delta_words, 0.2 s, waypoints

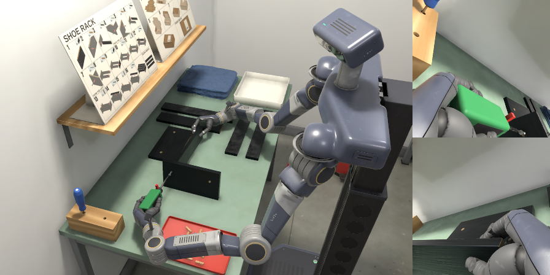R -34 1047 1351, -37 36 -85, -93 -18 33, 8, tips 22 36 123, 18 60 124, 7 57 126, -12 54 121, -28 56 110. L -190 991 891, 32 11 94, 94 -18 -30, 35, tips 16 -23 124, 20 -73 125, 4 -73 125, -13 -67 122, -28 -69 109. Base. Camera 1093, 0 62 79, 100 0 0

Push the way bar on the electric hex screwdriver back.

R down 10 near 2 tipright 1 close 8t500544471i502477489m498484492r500494497l500500500 L up 1 away 1 tipaway 0 close 15t506454478i500531488m500519492r500500500l500500500 B500500500
